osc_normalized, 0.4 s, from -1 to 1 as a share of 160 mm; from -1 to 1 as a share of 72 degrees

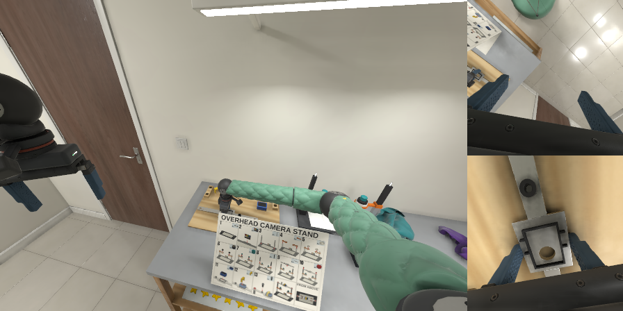R 774 -172 23, 0 0 -100, -86 51 0, 72. L 499 255 538, 0 0 -100, 0 100 0, 110. Base. Camera 151 -25 797, 83 -25 -50, -29 -96 0

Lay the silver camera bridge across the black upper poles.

[-0.001, -0.007, 0.151, 0.001, 0.000, -0.007, -0.12, 0.002, 0.000, -0.001, 0.000, 0.000, 0.000, -1.00, 0.000, 0.000, 0.000]
